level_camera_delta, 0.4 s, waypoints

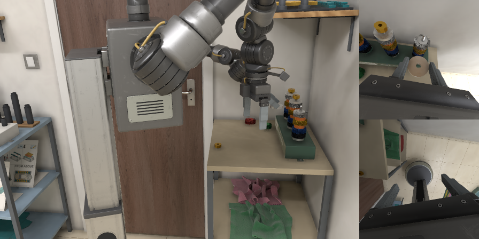R 218 372 975, 0 100 0, 20 0 -98, 110. L 390 447 1345, 72 67 -19, -25 0 -97, 52. Base. Camera 670, -1 35 94, 100 4 0

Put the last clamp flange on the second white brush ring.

R500499500 L544475486501499500492 B500500500
